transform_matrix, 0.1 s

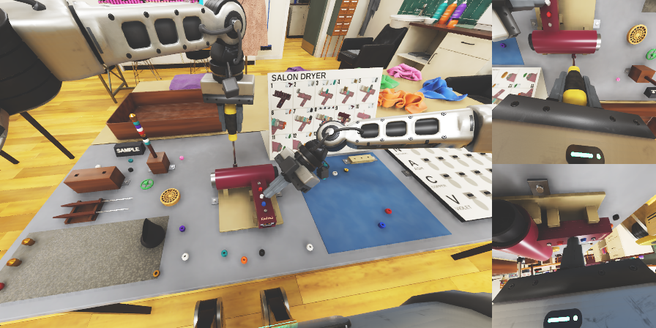R 356 -106 74, -18 68 -71, -97 -25 0, 0. L 489 -24 206, 0 0 -100, 22 97 0, 29. Base. Head -8 47. Camera 118 -11 455, 68 -9 -73, -13 -99 0
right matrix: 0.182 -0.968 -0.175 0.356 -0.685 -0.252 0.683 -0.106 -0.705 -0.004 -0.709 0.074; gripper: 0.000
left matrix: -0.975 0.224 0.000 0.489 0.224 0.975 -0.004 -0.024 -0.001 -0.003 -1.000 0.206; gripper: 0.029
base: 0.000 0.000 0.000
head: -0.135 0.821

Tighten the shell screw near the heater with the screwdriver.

right matrix: 0.181 -0.967 -0.177 0.356 -0.686 -0.253 0.682 -0.105 -0.705 -0.002 -0.709 0.071
left matrix: -0.970 0.241 0.001 0.490 0.241 0.970 0.005 -0.023 0.000 0.005 -1.000 0.208; gripper: 0.020
